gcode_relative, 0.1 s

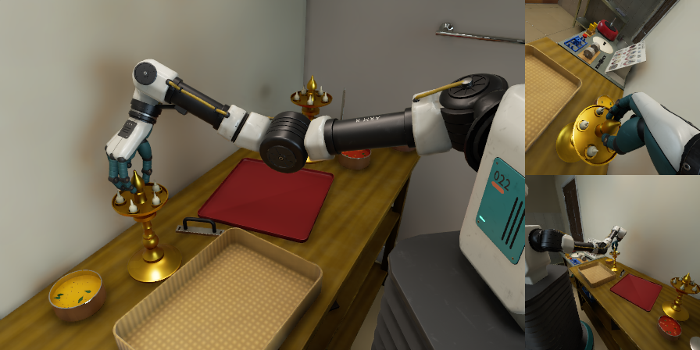R 611 -415 249, 0 0 -100, 70 72 0, 26, tips 16 26 125, 24 66 125, 6 67 125, -10 40 66, -21 39 60. Base. Camera 420 342 728, -10 -84 -54, -99 13 -2

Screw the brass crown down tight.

G91 G1 X-0.4 Y0.2 Z0.0 A0.1 B0.1 C-8.0 S7.8
M100 (thumb) 1.4 11.8 -4.0
M100 (index) -0.6 -5.5 -1.4
M100 (middle) -0.4 -5.7 -2.0
M100 (ring) 0.0 0.0 -1.5
M100 (little) -0.1 0.0 -1.0
